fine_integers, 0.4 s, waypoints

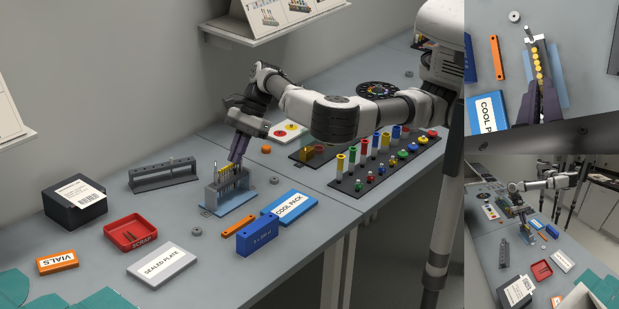R 632 303 121, 1 50 -86, 100 -1 1, 6. Base. Camera -412 1424 1038, 59 -63 -51, -73 -68 0
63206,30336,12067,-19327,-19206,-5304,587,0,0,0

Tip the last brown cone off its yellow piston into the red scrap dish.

63174,30328,14566,-19327,-19214,-5310,33,1,4,0
